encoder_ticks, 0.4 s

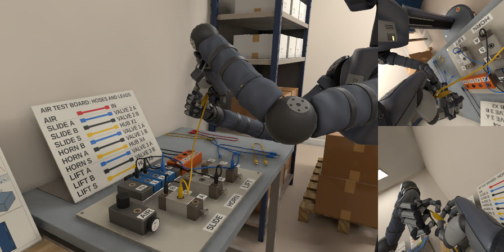R joints 38 6 -29 79 121 -43 -15, 568 97 1094, -32 94 5, 82 25 50, 0, tips 19 38 106, 18 58 108, 6 45 63, -10 43 56, -22 41 51. L joints 77 32 -49 87 104 -95 -131, 566 77 1107, 53 -58 -62, 84 27 47, 13, tips 18 -27 107, 17 -67 108, 7 -44 75, -10 -40 66, -21 -39 60. Torso joints 676. Base. Camera 448 938 1251, 18 -95 -25, -98 -19 0
2484,2111,1718,2947,3429,1555,1879,0,19,38,106,18,58,108,6,45,63,-10,43,56,-22,41,51,2925,2407,1490,3036,3234,968,556,13,18,-27,107,17,-67,108,7,-44,75,-10,-40,66,-21,-39,60,676,0,0,2048

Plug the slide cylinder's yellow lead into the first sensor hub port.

2484,2111,1718,2948,3428,1556,1879,0,20,58,93,23,39,95,6,44,64,-10,43,56,-21,41,52,2925,2407,1490,3035,3234,967,555,6,18,-32,107,18,-61,108,6,-44,75,-10,-40,66,-21,-39,60,676,0,0,2048
